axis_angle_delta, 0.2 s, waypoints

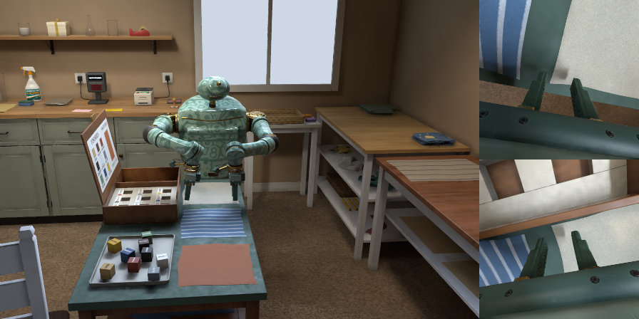R 660 -133 42, 0 -16 -99, -100 0 0, 37. L 665 79 35, 0 0 -100, -100 0 0, 37. Base. Camera 2429 -72 834, -94 9 -33, 9 100 1

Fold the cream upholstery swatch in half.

right position: -0.8 0.0 -1.5; rotation: 0.14 0.25 0.96 0.7; gripper: 4.4
left position: -0.5 0.1 -1.5; rotation: 0.33 -0.41 0.85 0.6; gripper: 4.4
base: 0.0 0.0 0.0
